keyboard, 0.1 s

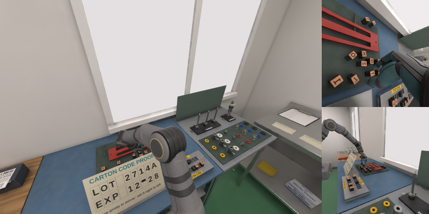R -135 636 484, 12 97 -21, 33 16 93, 17, tips 12 19 105, 13 60 106, 5 36 62. Base. Head -26 31. Camera 741, 0 52 85, 100 0 0

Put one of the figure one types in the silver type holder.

> a8 f6 s6 e2 l1 x1
